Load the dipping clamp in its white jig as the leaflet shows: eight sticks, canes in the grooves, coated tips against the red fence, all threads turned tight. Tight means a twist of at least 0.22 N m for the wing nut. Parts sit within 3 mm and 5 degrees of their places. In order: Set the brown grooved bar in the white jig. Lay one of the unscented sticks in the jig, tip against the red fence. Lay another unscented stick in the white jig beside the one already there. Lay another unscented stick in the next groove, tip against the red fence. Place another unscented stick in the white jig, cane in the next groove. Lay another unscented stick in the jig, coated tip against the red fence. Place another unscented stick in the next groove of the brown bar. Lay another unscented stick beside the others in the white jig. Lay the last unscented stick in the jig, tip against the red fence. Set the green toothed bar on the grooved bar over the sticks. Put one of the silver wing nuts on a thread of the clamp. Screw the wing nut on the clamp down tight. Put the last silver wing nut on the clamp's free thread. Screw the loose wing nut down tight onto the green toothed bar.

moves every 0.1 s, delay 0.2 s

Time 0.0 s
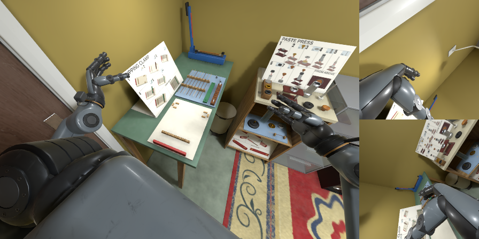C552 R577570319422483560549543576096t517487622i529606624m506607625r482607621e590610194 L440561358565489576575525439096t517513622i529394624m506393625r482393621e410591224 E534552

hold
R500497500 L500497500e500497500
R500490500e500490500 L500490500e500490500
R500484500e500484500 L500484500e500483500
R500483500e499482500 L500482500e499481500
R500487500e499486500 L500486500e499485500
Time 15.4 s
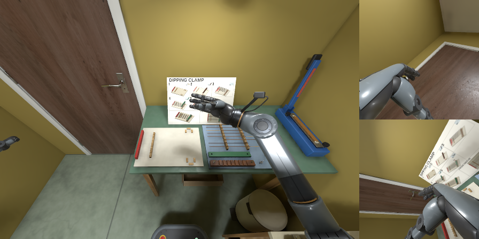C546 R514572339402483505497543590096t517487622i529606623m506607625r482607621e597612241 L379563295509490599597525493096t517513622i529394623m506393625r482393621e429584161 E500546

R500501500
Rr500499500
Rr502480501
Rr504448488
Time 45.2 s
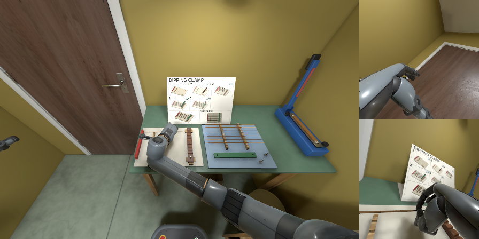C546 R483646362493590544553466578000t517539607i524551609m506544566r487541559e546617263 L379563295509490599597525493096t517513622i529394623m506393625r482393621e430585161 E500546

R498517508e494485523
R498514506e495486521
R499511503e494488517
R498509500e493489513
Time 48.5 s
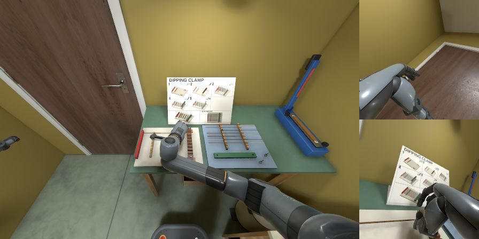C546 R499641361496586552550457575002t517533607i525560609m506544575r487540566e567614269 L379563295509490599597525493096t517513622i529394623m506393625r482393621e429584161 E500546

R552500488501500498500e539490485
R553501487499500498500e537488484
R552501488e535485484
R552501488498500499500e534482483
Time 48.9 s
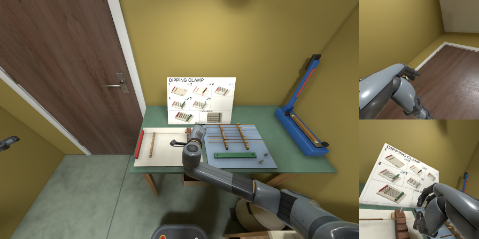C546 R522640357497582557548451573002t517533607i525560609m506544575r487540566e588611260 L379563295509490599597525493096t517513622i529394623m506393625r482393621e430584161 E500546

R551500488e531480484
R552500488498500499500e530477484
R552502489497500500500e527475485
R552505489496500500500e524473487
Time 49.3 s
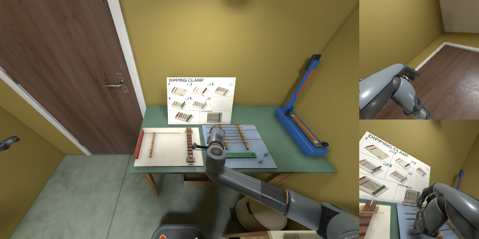C546 R544640352498584555547453574002t517533607i525560609m506544575r487540566e605603249 L379563295509490599597525493096t517513622i529394623m506393625r482393621e429584161 E500546

R549510490493500499500e519475492
R546515493490500499500e514478498
R535519497491501500500e506489504
R520521501495501500500e497503509
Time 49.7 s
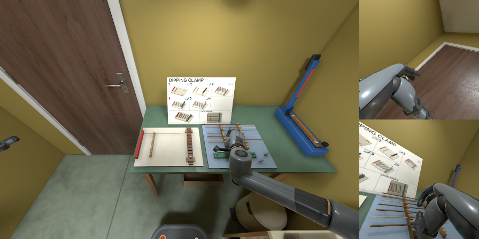C546 R566642348498588548546458578002t517533607i525560609m506544575r487540566e618590240 L379563295509490599597525493096t517513622i529394623m506393625r482393621e429584161 E500546

R509517502
R503509500499500500500
hold
R500501498
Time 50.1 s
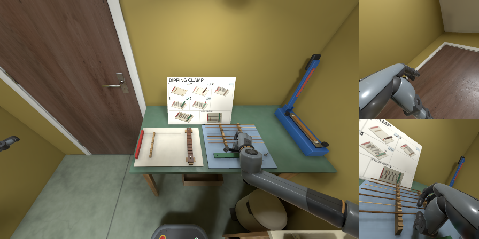C546 R576650348499591540547465581002t517533607i525560609m506544575r487540566e620586238 L379563295509490599597525493096t517513622i529394623m506393625r482393621e429584161 E500546

hold
hold
hold
R501505499500500499500
R501510500
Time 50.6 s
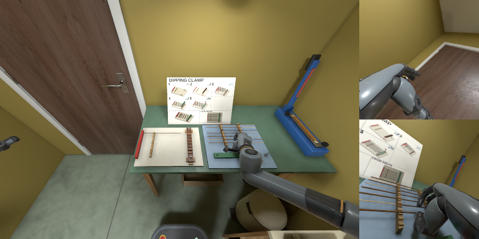C546 R576651348499592540547466581002t517533607i525560609m506544575r487540566e620587239 L379563295509490599597525493096t517513622i529394623m506393625r482393621e430584161 E500546

R501511501
R501508502
R501505501
R501503500
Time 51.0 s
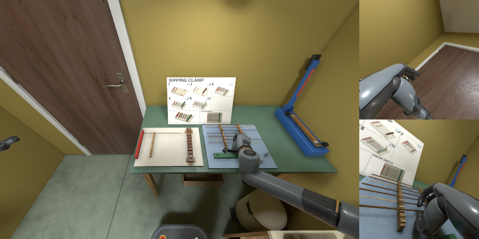C546 R576654349499592540546465581002t517533607i525560609m506544575r487540566e619589239 L379563295509490599597525493096t517513622i529394623m506393625r482393621e430584161 E500546

hold
hold
hold
Rt500505500i499495500
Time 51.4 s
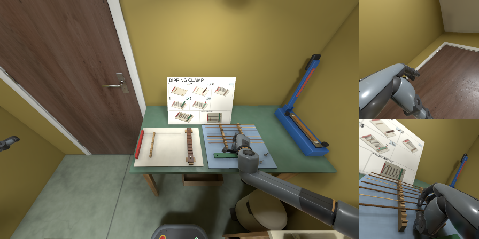C546 R576655350499592540546465581002t517533607i525560609m506544575r487540566e618590239 L379563295509490599597525493096t517513622i529394623m506393625r482393621e430584161 E500546

hold
Ri499494499
Rt500503500i499494499
Rt500503500
Rt500503500i500499500
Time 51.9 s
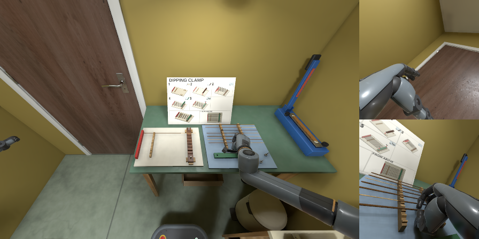C546 R577655350499592540546465581000t517538607i525554609m506544575r487540566e618590239 L379563295509490599597525493096t517513622i529394623m506393625r482393621e430584161 E500546

Rt501501499i500499499
Rt501502498i500497498m500500497r500500497
R500498498
R500492497t501503499i500495498m500500497r500500497
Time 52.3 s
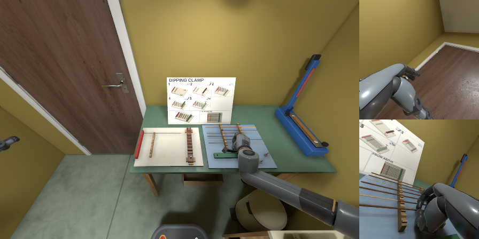C546 R577655350499592540546465581000t517539608i524552609m506544575r487540566e618590240 L379563295509490599597525493096t517513622i529394623m506393625r482393621e430584161 E500546

R499482495m500500497r500500497
R494472493m500500497r500500497e503492510
R481474493502500500500m500500497r500500497e497502513
R463484496506500500500m500500497e485521518
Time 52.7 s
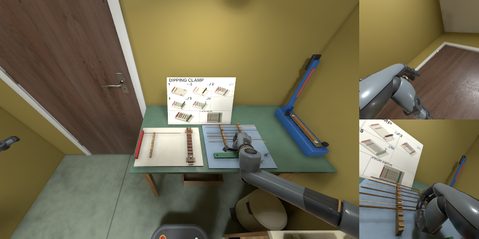C546 R576649349499592540546465581000t517539607i524551609m506544570r487540562e619588239 L379563295509490599597525493096t517513622i529394623m506393625r482393621e429584161 E500546

R450494498508500500500m500500497r500501498e474536522
R445498499508500501500e468539524
R445499499508500501500e465536525
R445500499508500501500e462533526
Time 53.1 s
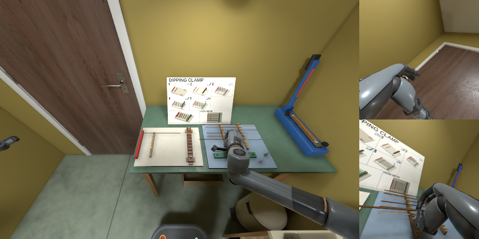C546 R559643348499588547547459578000t517539607i524551609m506544567r487541559e616592242 L379563295509490599597525493096t517513622i529394623m506393625r482393621e430584161 E500546

R446500499508500501500e460529526
R446499499508499501500e459525526
R445499499508499501500e457522525
R445499499508499501500e455519525
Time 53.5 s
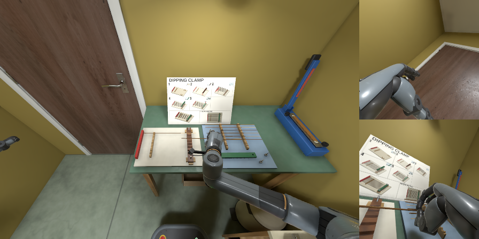C546 R535642348498582558548450573000t517539607i524551609m506544566r487541559e602606249 L379563295509490599597525493096t517513622i529394623m506393625r482393621e430584161 E500546

R446499499508499501500t501502499i500497497m500501500r500501500e454514524
R446499499508499500500i500497498m500500501r500500501e452511524
R446499500508500501500t501501500m500500502r500500502e451507523
R447500500508500501500e450504521
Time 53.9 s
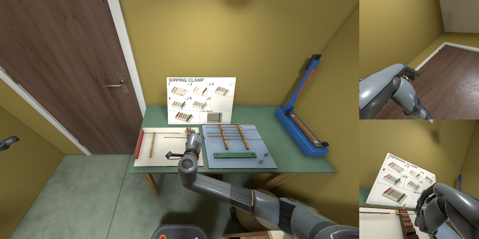C546 R511641349496574567548442566000t517539607i524552609m506544566r487542559e585615256 L379563295509490599597525493096t517513622i529394623m506393625r482393621e430585161 E500546

R454499499507499501500e456501517
R465499498505499501500e465499513
R478500499e476497510
R490500499501499500500
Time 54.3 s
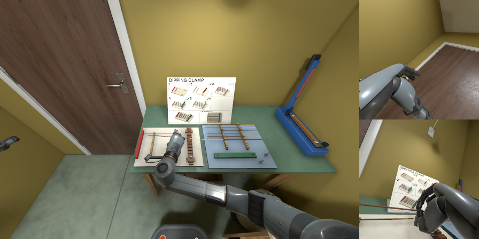C546 R490640349495566575548436560000t517539608i524551609m506544568r487542560e566617263 L379563295509490599597524493096t517513622i529394623m506393625r482393621e430584161 E500546

hold
hold
hold
hold
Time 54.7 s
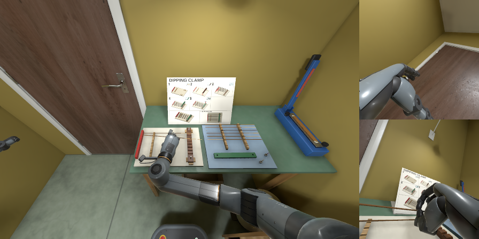C546 R485640349495565576548435559000t517539608i524551609m506544568r487542560e560617264 L379563295509490599597525493096t517513622i529394623m506393625r482393621e430584161 E500546

R499502502496500500500
R499504505492499500500
R498505507488497501500
R498506509486497501500
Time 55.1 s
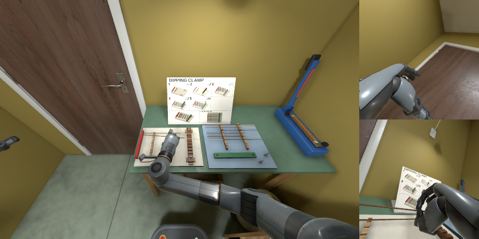C546 R485640350495568573548437562000t517539608i524551609m506544568r487542560e560617264 L379563295509490599597525493096t517513622i529394623m506393625r482393621e430584161 E500546

R497507510485497501500
R497507510484497501500
R497506510485496501500t500502499i500497497
R497507510485496501500i500496497
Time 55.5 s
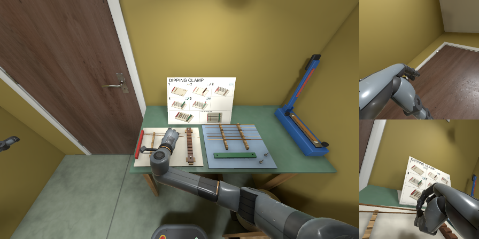C546 R484644354491582557546453575000t517539608i524551609m506544568r487542560e558617265 L379563295509490599597525493096t517513622i529394623m506393625r482393621e429584161 E500546

R497510511487497500500t500503499m500500499r500500499e488491517
R497514511490498500500m500500498
R497517510494499500500r500500498
R497518508
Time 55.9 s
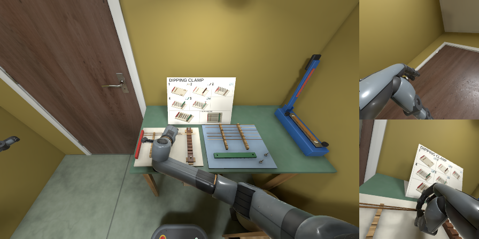C546 R482648359488592538542470586000t517539607i524551609m506544567r487542560e556615268 L379563295509490599597525493096t517513622i529394623m506393625r482393621e430584161 E500546

R498515504m500501499r500501499
R497511500
R498506498
R499503498
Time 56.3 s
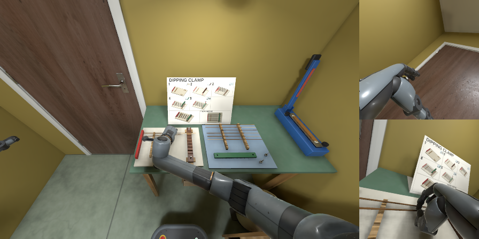C546 R481654362488593535541473587000t516539607i524551609m506544566r487542558e552614269 L379563295509490599597525493096t517513622i529394623m506393625r482393621e430584161 E500546

hold
hold
hold
R500495498500500500500
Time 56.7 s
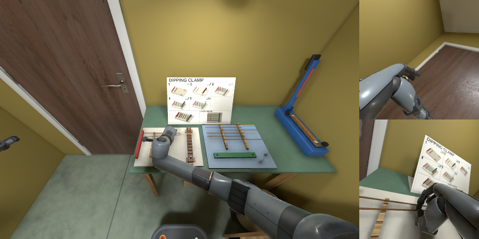C546 R480655362488593535541473587000t516540607i524551609m506545565r487542558e551614270 L379563295509490599597525493096t517513622i529394623m506393625r482393621e430584161 E500546

R501487497501500500500
R502483493506501500500
R504486489510501501500
R506489486513501501500
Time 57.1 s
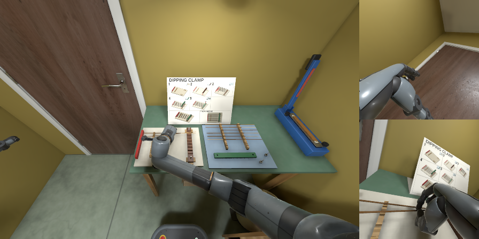C546 R480651361487592536542472586000t516540607i524551609m506545565r487542558e552614269 L379563295509490599597525493096t517513622i529394623m506393625r482393621e430584161 E500546

R507490485515501501500e510500500
R506490484515502501500e510499500
R505491484515502501500
R505491484515501500500
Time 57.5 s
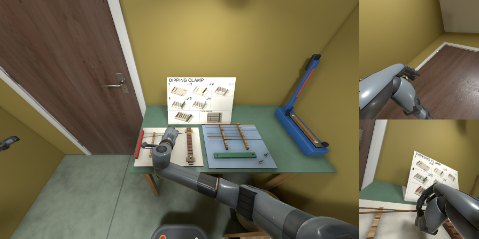C546 R483646356487583554544456578000t516539607i524551609m506545565r487542558e558616266 L379563295509490599597525493096t517513622i529394623m506393625r482393621e429584161 E500546

R505491485515501500500
R505493487513501501500
R504495490510501501500
R502497494t502501500
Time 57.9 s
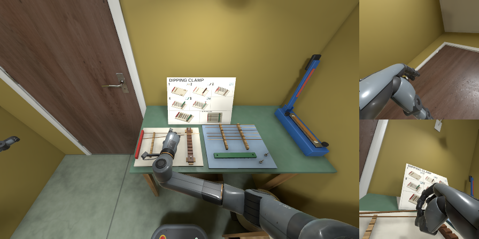C546 R485641351487569571546441566000t516539607i524551609m506545565r487542558e562618263 L379563295509490599597525493096t517513622i529394623m506393625r482393621e430584161 E500546

R501499497502500500500t501500500i500497498m500499501r500499501
Rm500499502r500499502
hold
Rt501501500m500500502
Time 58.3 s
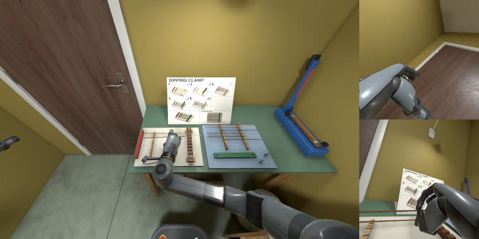C546 R486639349487564576547437562000t517539607i524551609m506544566r487542559e564618262 L379563295509490599597525493096t517513622i529394623m506393625r482393621e430584161 E500546

hold
hold
R499502501497500500500
R498504504493501500500
R498505506490501501500
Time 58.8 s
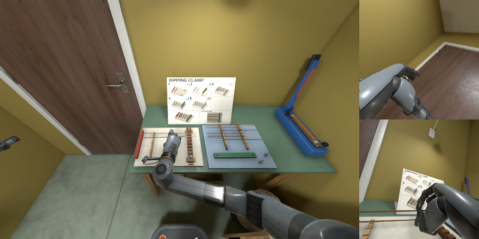C546 R486640349487565575547437562000t517539607i524551609m506544568r487542560e564618262 L379563295509490599597525493096t517513622i529394623m506393625r482393621e430584161 E500546

R497505507487500501500
R497506508486500501500
R497506509486500501500
R497506509487501501500e486494514
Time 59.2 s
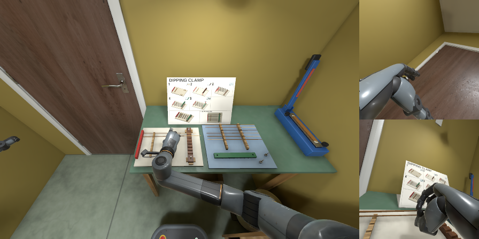C546 R484642352487576563548449571000t517539607i524551609m506544568r487542560e561618262 L379563295509490599597525493096t517513622i529394623m506393625r482393621e430584161 E500546

R497506509487501501500
R497506509486500501500
R497508509487500501500t501502500
R497513509491500501500
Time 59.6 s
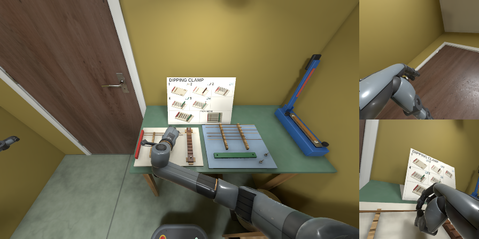C546 R483645356486587547550465580000t517539607i524551609m506544568r487542560e557617265 L379563295509490599597525493096t517513622i529394623m506393625r482393621e430584161 E500546

R498517510494500501500m500500499
R498517508
R498515505
R497512502t501501500
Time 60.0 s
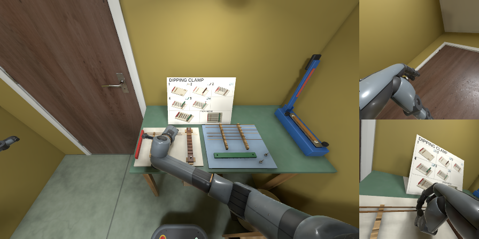C546 R481651361485592535550477583000t517539607i524551609m506544568r487542560e552615267 L379563295509490599597525493096t517513622i529394623m506393625r482393621e430584161 E500546

R497509499m500500501
R498505498
Rr500500501
hold
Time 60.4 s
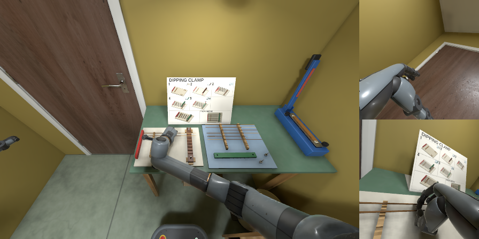C546 R480656362485592535550476583000t517539607i524551609m506544568r487542560e549615268 L379563295509490599597525493096t517513622i529394623m506393625r482393621e430584161 E500546

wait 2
R500502498i500498499
Rt501500500i500499500
Rt500499500i500501500
Rt500498500i500502500
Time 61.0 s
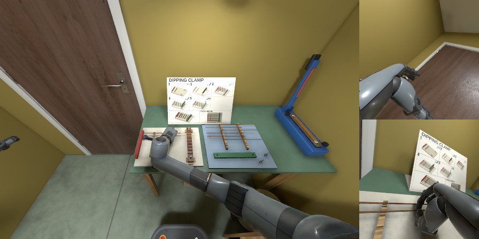C546 R480656362485592535550476583000t517539607i524551609m506544568r487542561e549615268 L379563295509490599597525493096t517513622i529394623m506393625r482393621e430584161 E500546

Rt500497500i500503500
R500501499t500496500i500503500
Rt500495500i501508500m500500503r500499502
Rt500497500i500506500m500500504r500499504
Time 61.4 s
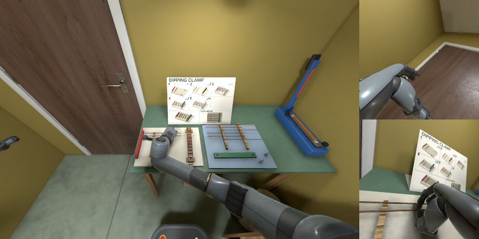C546 R480656362485592535550476583000t517537607i524553609m506544568r487542561e549615268 L379563295509490599597525493096t517513622i529394623m506393625r482393621e430584161 E500546

Rm500500505r500499504
Rr500500503
R500499498m500500502r500500502
Rm500500501
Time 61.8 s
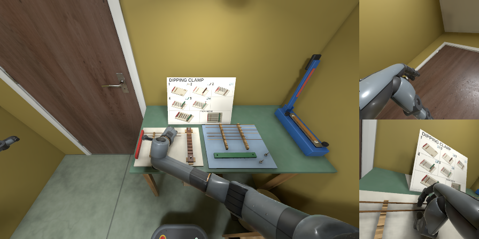C546 R480656362485592535550476583002t517533607i525560609m506544572r487540565e549615268 L379563295509490599597525493096t517513622i529394623m506393625r482393621e430584161 E500546

R501498497m500500501
R502496497
R502492496
R503485493
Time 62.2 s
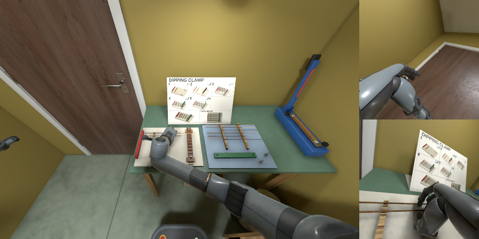C546 R480656362485592535550476583002t517533607i525560609m506544574r487540566e549615268 L379563295509490599597525493096t517513622i529394623m506393625r482393621e430584161 E500546

R507478492500497499500e508496507
R513472494500491497500e522494511
R521475496500483496500e537492512
R528484496499476494500e549491508
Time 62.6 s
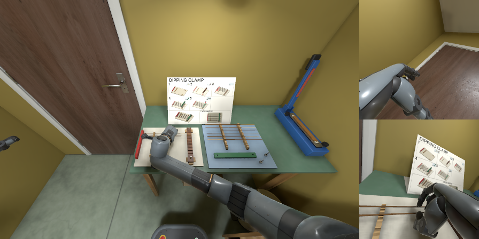C546 R482649360484592535548476584002t517533607i525560609m506544575r487540566e552616267 L379563295509490599597525493096t517513622i529394623m506393625r482393621e430584161 E500546

R532491495499473493500e553487504
R533493494500472493500e553482503
R533493494499471493500
R533493495499471494500
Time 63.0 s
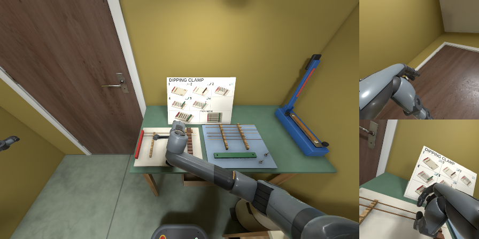C546 R492641358482594529517474595002t517533607i525560609m506544575r487540566e573613268 L379563295509490599597525493096t517513622i529394623m506393625r482393621e429584161 E500546

R532492495499472494500
R533494495499472493500
R532495496500472493500e537447515
R532495496500471493500e531440518
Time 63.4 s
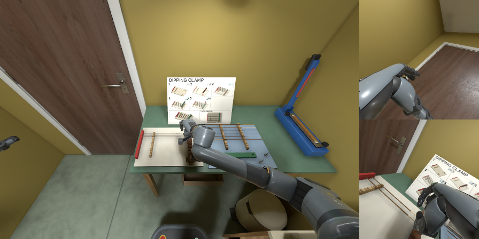C546 R506638356481596520474475593002t517533607i525560609m506544575r487540566e596601267 L379563295509490599597525493096t517513622i529394623m506393625r482393621e429584161 E500546

R532496496500472493500 Le506532518
R532497496500472493500
R531499496500474493500
R530499497501476494500e498451520
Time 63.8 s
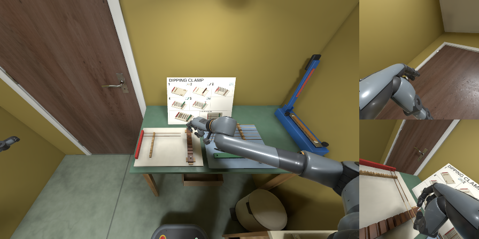C546 R520636354485598513435480573002t517533607i525560609m506544575r487540566e612578270 L379563295509490599597525493096t517513622i529394623m506393625r482393621e429584161 E500546

R529499498501477494500
R529500497502476493500
R529501496502473492500
R531502497502471492500
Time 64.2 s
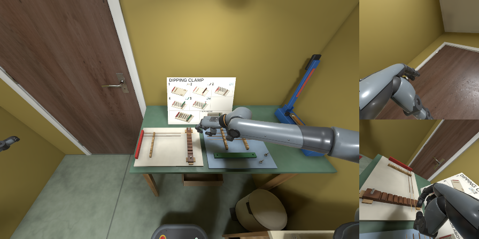C546 R533636353490599511411486544002t517533607i525560609m506544575r487540566e616556273 L379563295509490599597525493096t517513622i529394623m506393625r482393621e430584161 E500546

R531503497503472493500
R532505497503472492500
R532507498504472492500
R531508498504472492500
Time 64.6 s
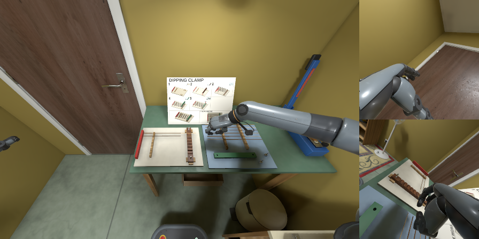C546 R546637353496599513400495504002t517533607i525560609m506544575r487540566e616556273 L379563295509490599597525493096t517513622i529394623m506393625r482393621e429584161 E500546

R532508498504472492500e484509520
R532508498505472492500 Le506532518
R532508498505473492500 Le506533519
R533509498505472492500
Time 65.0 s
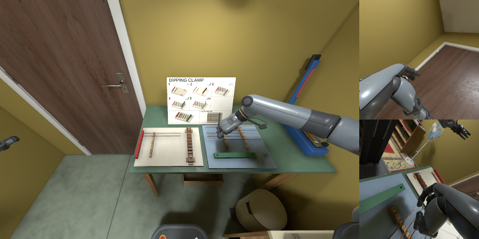C546 R560640353500598519407507463002t517533607i525560609m506544575r487540566e614558275 L379563295509490599597525493096t517513622i529394623m506393625r482393621e429584161 E500546

R532508498505473492500
R530510498505474493500
R528512499504476493500
R519517501503484495500
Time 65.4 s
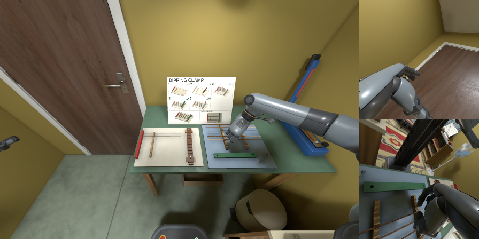C546 R574643353500596528432521430002t517533607i525560609m506544575r487540566e613559276 L379563295509490599597525493096t517513622i529394623m506393625r482393621e429584161 E500546

R510519503502492497500
R503514501
R501506499
R500501498
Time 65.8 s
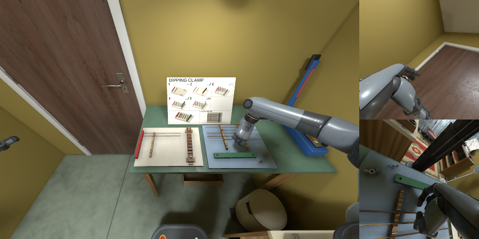C546 R583649354499595532453528416002t517533607i525560609m506544575r487540566e611562278 L379563295509490599597525493096t517513622i529394623m506393625r482393621e429584161 E500546

hold
hold
hold
hold
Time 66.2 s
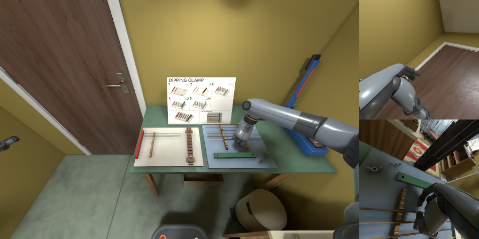C546 R583651355499595532453528416002t517533607i525560609m506544575r487540566e611563279 L379563295509490599597525493096t517513622i529394623m506393625r482393621e429584161 E500546

hold
hold
R500499499
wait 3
R499504498500499500500
